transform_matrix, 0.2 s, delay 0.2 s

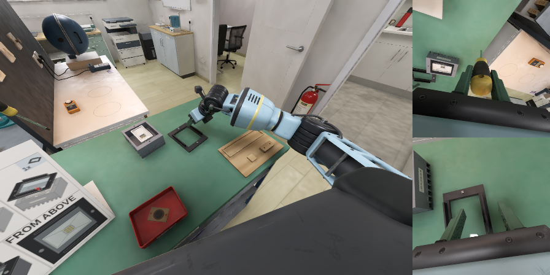R 666 -128 79, 52 28 -80, 47 -88 0, 63. L 625 410 318, 32 -11 -94, 76 62 18, 33. Base. Head -18 47. Camera 167 -25 499, 65 -21 -73, -31 -95 0
right matrix: 0.709 0.472 0.525 0.666 0.377 -0.882 0.284 -0.128 0.597 -0.004 -0.803 0.079; gripper: 0.063
left matrix: -0.567 0.761 0.316 0.625 0.775 0.622 -0.106 0.410 -0.278 0.185 -0.943 0.318; gripper: 0.033
base: 0.000 0.000 0.000
head: -0.312 0.816

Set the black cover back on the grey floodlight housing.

right matrix: 0.709 0.472 0.524 0.665 0.377 -0.882 0.283 -0.131 0.595 -0.003 -0.803 0.054
left matrix: -0.567 0.760 0.316 0.625 0.775 0.622 -0.107 0.411 -0.278 0.185 -0.943 0.318; gripper: 0.000
head: -0.309 0.817
